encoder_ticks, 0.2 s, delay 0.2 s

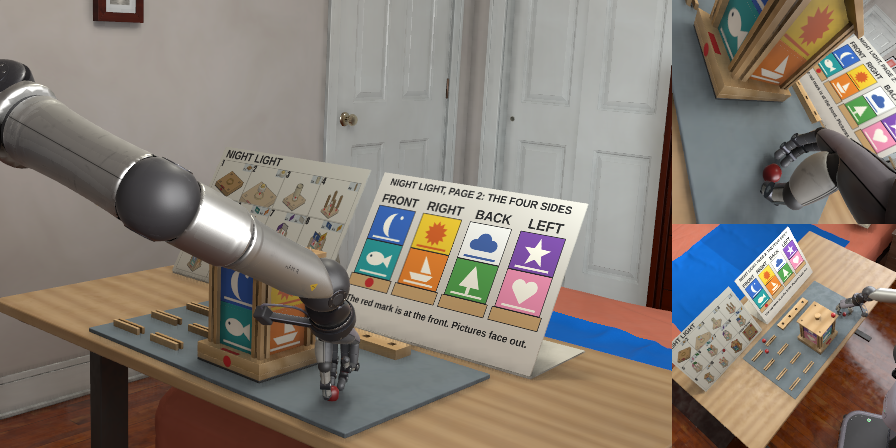R joints 121 116 35 86 -78 -30 -37, 320 -523 27, 0 0 -100, 100 -1 0, 29, tips 13 18 104, 20 60 105, 5 60 105, -8 34 55. Torso joints 824. Base. Camera -929 -908 526, 94 29 -20, 30 -95 4
3425,3365,2444,3027,1159,1708,1623,29,13,18,104,20,60,105,5,60,105,-8,34,55,824,0,0,2048

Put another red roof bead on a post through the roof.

3431,3365,2434,3023,1162,1712,1617,16,13,23,104,20,54,105,5,51,105,-8,34,56,825,0,0,2048
